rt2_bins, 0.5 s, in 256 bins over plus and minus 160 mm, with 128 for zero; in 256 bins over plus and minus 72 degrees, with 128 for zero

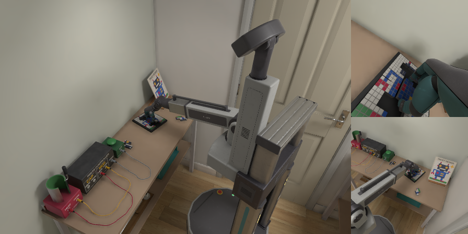R 737 84 39, -1 -2 -100, 100 3 -1, 23, tips 15 16 122, 15 76 123, 7 33 70, -8 28 64, -17 31 56. Base. Camera -411 1045 1227, 53 -58 -62, -73 -68 1

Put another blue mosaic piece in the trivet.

0 129 126 119 128 128 128 234 128 128 128 128 128 128 128 128 128 128 128 128 128 128 128 128 128 128
